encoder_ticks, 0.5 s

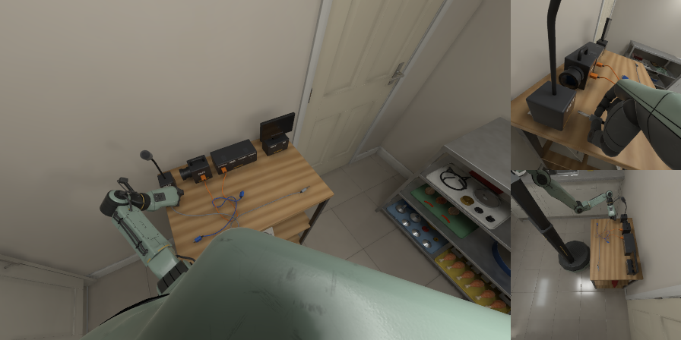R joints 23 24 78 -41 -101 113, 546 -359 901, 21 -23 -95, -75 -66 0, 0, tips 22 44 128, 24 70 131, 8 54 75, -14 51 68. Torso joints 722. Base. Head -71 53. Camera 54 -70 1694, 20 -57 -80, -95 -32 0
2308,2321,2933,1577,899,3336,0,22,44,128,24,70,131,8,54,75,-14,51,68,722,0,0,2048,1240,2651

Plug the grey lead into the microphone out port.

2319,2344,2892,1586,922,3306,0,24,60,119,28,55,121,8,54,75,-14,51,68,722,0,0,2048,1240,2651
